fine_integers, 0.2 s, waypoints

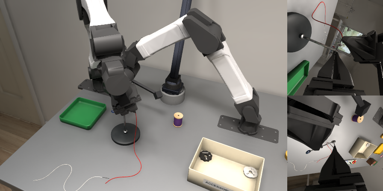R 257 -42 126, -10 35 -93, -55 76 34, 0. L 259 -88 115, 98 2 -21, 20 15 97, 3. Camera 789 239 645, -72 -33 -61, -41 91 -1
25654,-4210,12580,-9069,29410,5745,0,25914,-8766,11524,12316,14466,10189,330

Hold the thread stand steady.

25249,-4565,12709,-9082,29412,5739,0,25912,-8766,11521,12307,14464,10180,0
